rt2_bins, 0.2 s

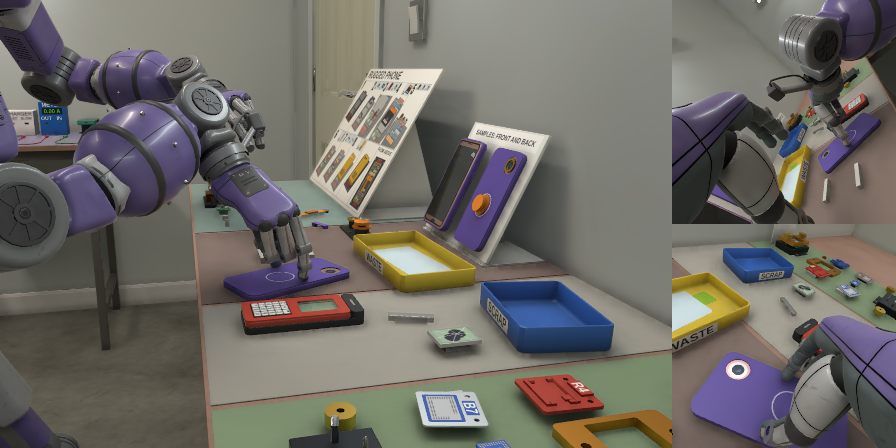R 415 -109 24, 26 11 -96, 37 -93 0, 31, tips 15 14 124, 16 76 125, 6 44 65, -10 42 58. L 393 108 137, 33 -45 -83, -16 84 -52, 83, tips 15 2 124, 24 -95 125, 6 -95 125, -10 -40 66. Base. Camera 262 -834 268, 28 93 -25, 96 -28 1

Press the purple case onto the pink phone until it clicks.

0 128 128 128 128 128 128 213 128 127 129 128 129 129 128 129 127 128 128 128 128 128 128 128 128 128 47 128 132 128 124 123 128 126 150 120 128 128 128 128 128 128
